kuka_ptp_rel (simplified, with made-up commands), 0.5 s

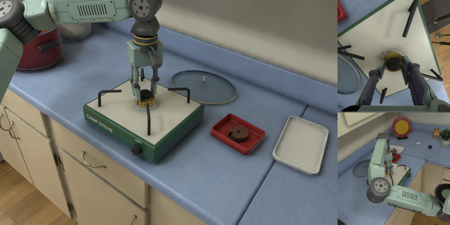R joints -41 115 74 97 62 101 52, 680 -109 121, 0 0 -100, -91 41 0, 41. Torso joints 618. Base. Camera 197 -583 575, 62 49 -62, 65 -76 6

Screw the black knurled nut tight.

PTP_REL {A1 0.02, A2 0.43, A3 0.16, A4 -0.21, A5 -0.38, A6 -0.08, A7 -59.38}
SET_torso({t1 -1.2})
